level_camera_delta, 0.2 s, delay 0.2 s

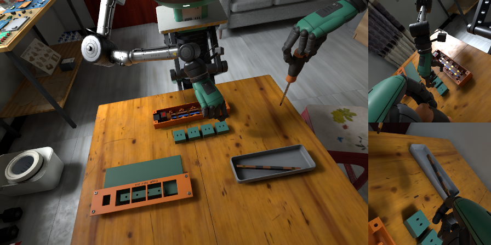R 48 497 442, -4 100 1, 55 3 -84, 32, tips 16 14 110, 16 79 109, 6 43 74, -10 40 66, -22 39 60. L 276 309 457, -3 100 -4, 100 3 1, 24, tips 14 -27 124, 23 -65 125, 6 -67 126, -10 -43 56, -21 -38 54. Base. Camera 1237, -8 77 64, 99 10 0

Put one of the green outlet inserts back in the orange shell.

R520506482499533496501t500500499i500500500m500500500r500500499l500500500 L500500500500500500485t503473491i498512496m499515494r500500500l501500500
